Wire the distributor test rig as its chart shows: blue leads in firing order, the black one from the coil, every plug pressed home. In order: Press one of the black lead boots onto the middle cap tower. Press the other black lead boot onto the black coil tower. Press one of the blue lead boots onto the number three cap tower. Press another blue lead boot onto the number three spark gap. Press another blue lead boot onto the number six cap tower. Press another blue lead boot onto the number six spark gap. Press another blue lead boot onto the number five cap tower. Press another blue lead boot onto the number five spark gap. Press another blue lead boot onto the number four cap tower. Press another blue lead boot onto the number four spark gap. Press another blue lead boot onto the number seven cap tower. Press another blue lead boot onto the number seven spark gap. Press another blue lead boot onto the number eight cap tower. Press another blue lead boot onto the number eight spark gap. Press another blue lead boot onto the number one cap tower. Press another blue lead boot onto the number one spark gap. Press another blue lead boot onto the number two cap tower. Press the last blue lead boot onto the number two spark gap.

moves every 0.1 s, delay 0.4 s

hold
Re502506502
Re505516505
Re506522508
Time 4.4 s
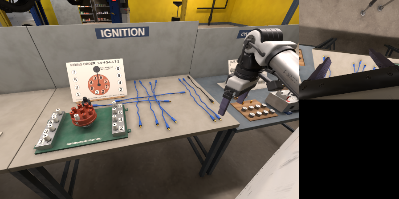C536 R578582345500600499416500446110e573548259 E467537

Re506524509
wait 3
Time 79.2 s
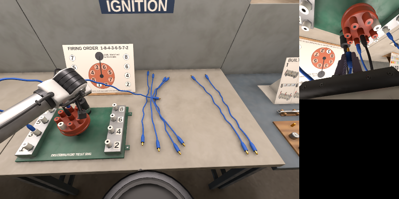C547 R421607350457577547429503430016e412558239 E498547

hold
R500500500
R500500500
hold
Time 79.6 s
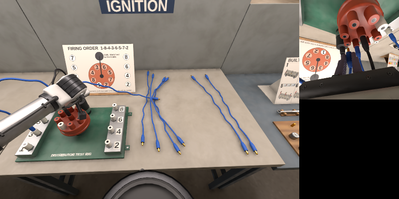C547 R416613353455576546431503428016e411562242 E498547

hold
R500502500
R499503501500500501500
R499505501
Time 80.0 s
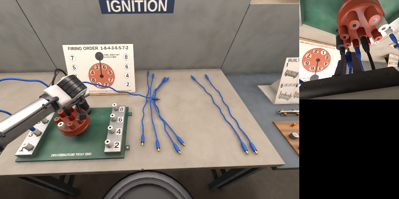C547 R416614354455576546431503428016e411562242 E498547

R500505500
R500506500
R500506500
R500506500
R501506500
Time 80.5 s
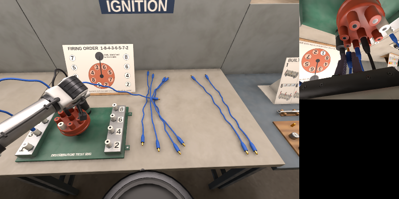C547 R416615354454576546431502428016e411563242 E498547

R500506500
R500507500e500501501
R500508500e500501501
R500508500e500502502
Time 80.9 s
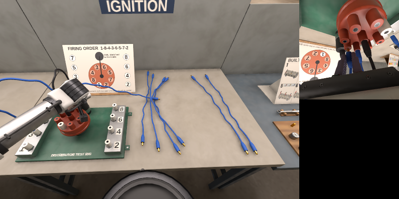C547 R416618354454576546431502428015e411564242 E498547

R500510500
R500511500
R500513500
R500513500
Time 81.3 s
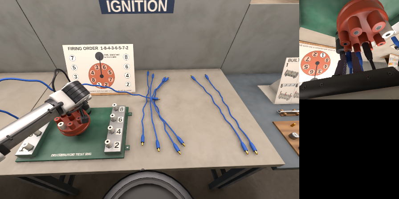C547 R416619354454575547431502428015e411565243 E498547

hold
hold
R500506500
R500502500498500499513
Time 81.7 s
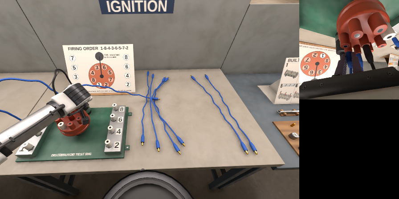C547 R416621354453575547431502428015e410566243 E498547

R500501500499500499500
hold
hold
hold
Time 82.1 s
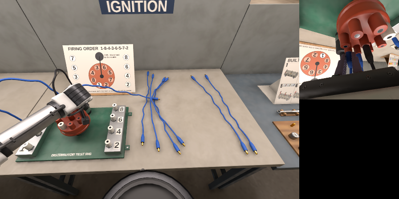C547 R416621354453575547431502428015e410566243 E498547

hold
R501498499
R505495495
R511490489
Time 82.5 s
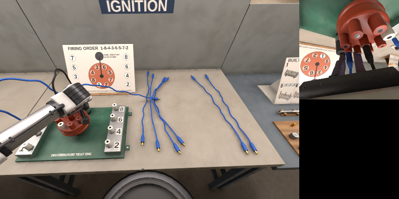C547 R416621354454575547431502428029e411566243 E498547

R518484484499499499500e503485492
R526480482499498497500e504483495
R538481487497492492500e502484512
R549485495496486485500e501489532
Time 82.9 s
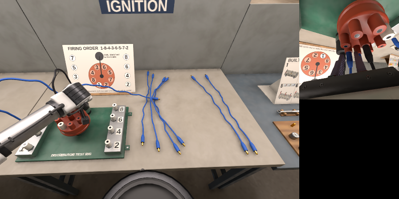C547 R417620353454576547431502428028e411565242 E498547

R554490505495483481500e501493546
R554494511495483480500e502498550
R555496518494483479500e505502556
R556499524493484479500e508505558
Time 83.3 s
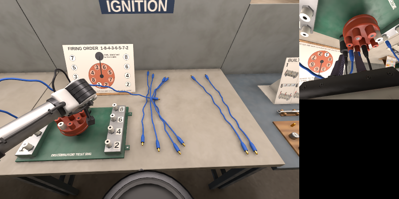C547 R428612346456579543434505425028e412559241 E498547

R554502530493486480500e512509559
R551506534493487480500e515513556
R549511537493487479500e516519551
R546516539493486479500e517524546
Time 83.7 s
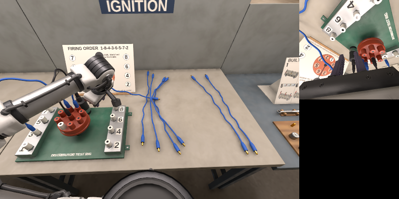C547 R450609350472592527457513411028e413558262 E498547

R543520541494485479500e519528543
R541522541495485479500e519530537
R539525541496484479500
R537527540498484479500
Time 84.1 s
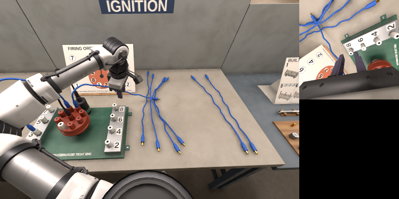C547 R475612365499599512484511402028e421565290 E498547

R531528535499487482500
R524528528500490487500
R517525519501493492500
R511521512502496495500e505516503
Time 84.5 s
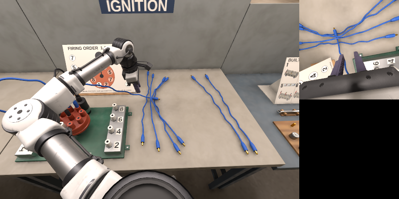C547 R490620380524597506506505400028e428575302 E498547

R505515506e501508499
R502510502501499499500
hold
R500502500
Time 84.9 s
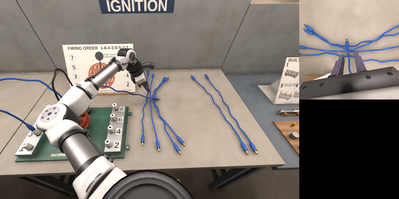C547 R502631392541591509521500402028e434588308 E498547

hold
hold
R495507500499501504500
R491514499498502508500
